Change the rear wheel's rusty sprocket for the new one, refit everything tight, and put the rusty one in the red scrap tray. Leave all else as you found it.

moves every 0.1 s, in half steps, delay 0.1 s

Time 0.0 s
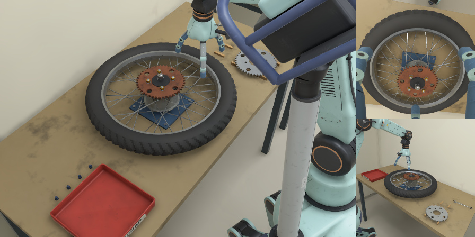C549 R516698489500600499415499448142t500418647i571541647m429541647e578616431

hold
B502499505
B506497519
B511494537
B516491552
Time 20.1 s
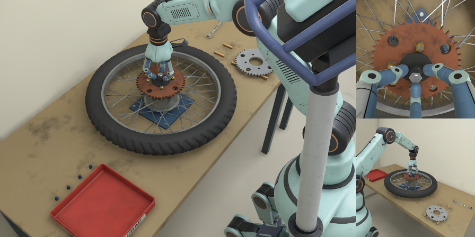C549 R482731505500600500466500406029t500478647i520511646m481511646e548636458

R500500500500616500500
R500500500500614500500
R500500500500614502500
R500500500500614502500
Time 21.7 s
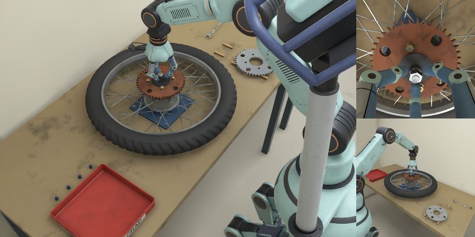C549 R482731505500600500565500576029t500478647i520511646m481511646e548636458

R500500500500606502500
R502500500500568502500
R500500500500524500500
hold
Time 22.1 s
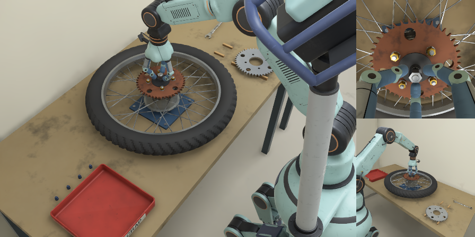C549 R482731505500600500597500524029t500478647i520511646m481511646e548636458

hold
Rt500505500i496498500m503498500
hold
Rt500505500m503498501
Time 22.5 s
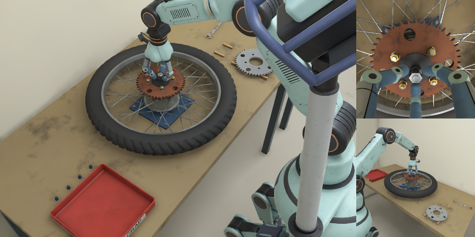C549 R482731505500600500597500524025t500480647i518510646m482510646e548636458

Rt500505500i496498500m503498500
Rt500505500i496498500m504498500
Rt500503500i496498500m505497500
Rt500500499i499500500
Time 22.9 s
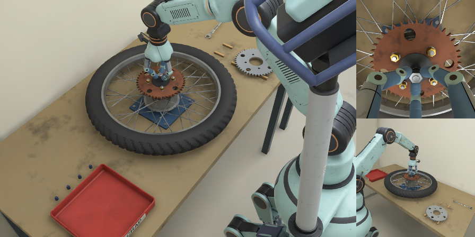C549 R482731505500600500597500524017t500485647i514508647m485508647e548636458

Rt500507496i493496496m507496496
Rt500513493i486492491m513493491
R500500500t500514494i485491491m513493491
R500498500500492500500i487492492
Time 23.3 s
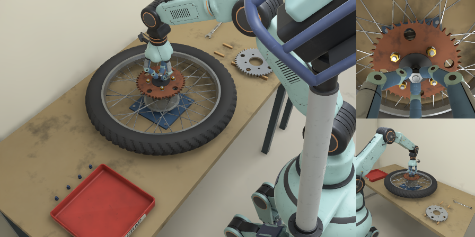C549 R482732505500600500597500524014t500485646i513508646m487507646e548636458

R502498500500452500500t500512495
R502498500500408500500m513492493
R502498500500390500500t500513494i486491492m514492492
R502498500500384498500t500514493i484490491m516491491
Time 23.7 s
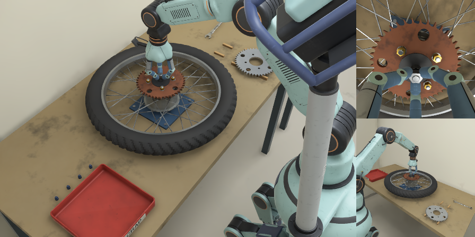C549 R482732505500600500576500565014t500486647i513508646m487507646e548636458

R500498500500386498500t500516492i482488489m518490489
R500498500500386498500t500516491i481488488m518489488
R500498500500386500500i482488488m519489488
R500498500500384500500
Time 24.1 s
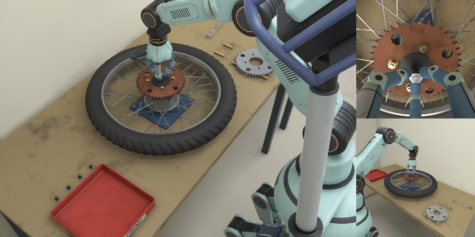C549 R482731504500600500499500600013t500486646i513508646m487507646e548636458

R500498502500386498500
R500498500500384498500
R500498500500384498500
R500498500500386500500
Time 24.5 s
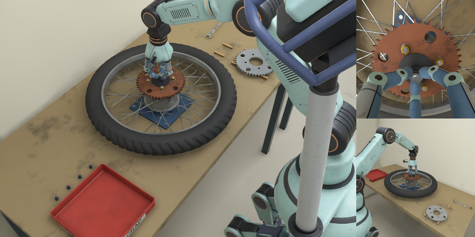C549 R482731504500600500422500563013t500486646i513508646m487507646e548636458

R500498500500386500500
R500498500500384498500
R498498500500386498500
R498498500500386498500
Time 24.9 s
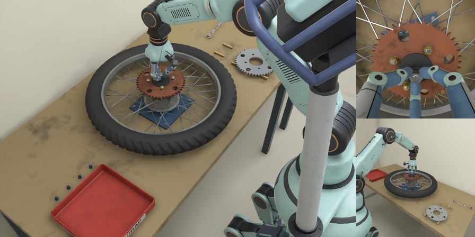C549 R482731505500600500402500481013t500486646i512508646m487507646e548636458

R500498500500384500500
R500498498500384500500
R500498498500386498500
R500498498500386498500
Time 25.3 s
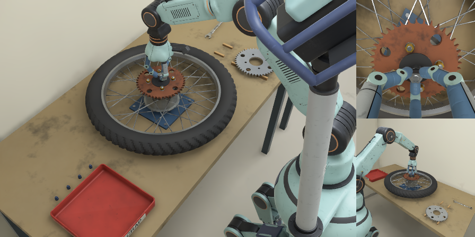C549 R482731505500600500451500413013t500486646i512508646m487507646e548636458

R500498498500386500500i483487489m519490488
R500498498500384500500
R500498498500384498500
R500498498500392498500
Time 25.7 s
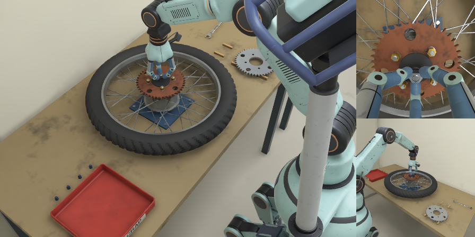C549 R482731505500600500536500407013t500486646i513507646m487507646e548636458

R502498498500434500500
R502498498500476500500
hold
hold
